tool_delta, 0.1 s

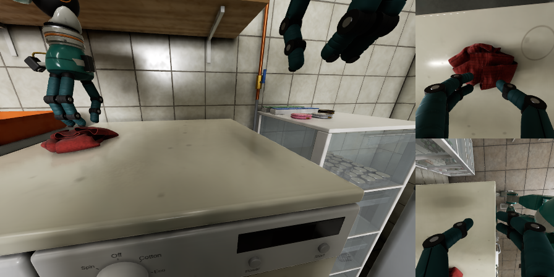R 124 -46 180, 0 100 0, 17 0 -99, 40, tips 0 -29 146, 12 28 146, -12 28 146. L -294 56 331, 2 100 -5, -6 5 100, 39, tips 0 29 146, 12 -28 147, -12 -28 146. Base. Head -10 18. Camera 119, 0 31 95, 100 0 0

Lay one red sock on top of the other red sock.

R500500500500500500499t500500500i500500500m500500500 L499502506500500489501t500500500i500500500m500501500
